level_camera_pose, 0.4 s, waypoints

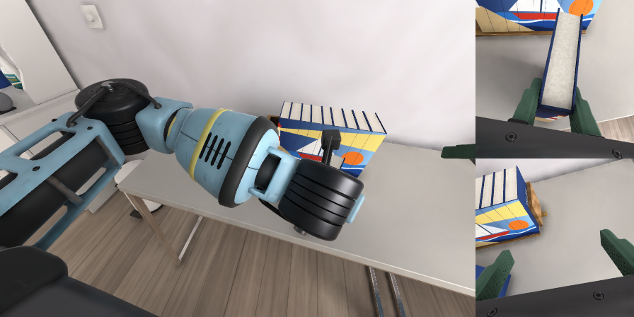R 425 199 215, 24 65 73, 95 0 -31, 110. L 183 310 242, 44 68 58, 80 -1 -60, 33. Base. Head 17 42. Camera 464, 0 67 74, 100 0 0
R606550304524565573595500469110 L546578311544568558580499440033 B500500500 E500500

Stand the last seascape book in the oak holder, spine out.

L546576311544568558580499440022
